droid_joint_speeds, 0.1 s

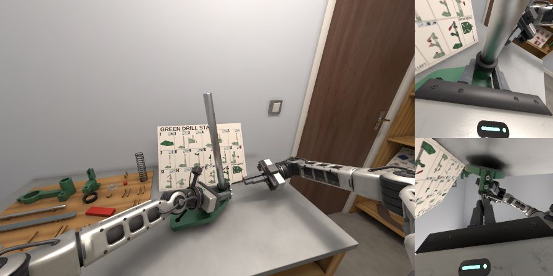R joints 60 76 -80 67 -6 81 47, 447 -378 108, 27 95 -17, -90 19 -39, 4. L joints 71 -6 -92 64 -76 13 -28, 471 -286 73, 18 -92 -34, -97 -21 8, 37. Torso joints 356. Base. Head -27 21. Camera 124 -43 449, 83 -42 -35, -45 -89 0

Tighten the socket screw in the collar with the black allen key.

[-0.01, 0.05, -0.01, 0.08, 0.03, -0.07, 0.24, 1.00, 0.00, 0.00, 0.00, 0.00, 0.00, 0.00, 0.01, 1.00, 0.000, 0.000, 0.000, 0.00, 0.00, 0.00]
